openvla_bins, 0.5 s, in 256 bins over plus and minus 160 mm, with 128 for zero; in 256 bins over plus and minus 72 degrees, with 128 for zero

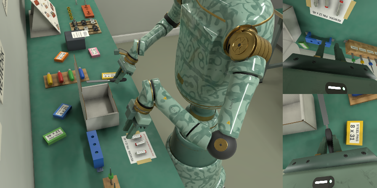R -130 -75 1514, -57 74 35, -37 -61 70, 18. L -51 145 1112, -42 76 49, 34 64 -69, 30. Base. Camera 984, 3 -76 -65

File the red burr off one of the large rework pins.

130 83 68 133 115 112 0 128 128 128 128 128 128 70 128 128 128
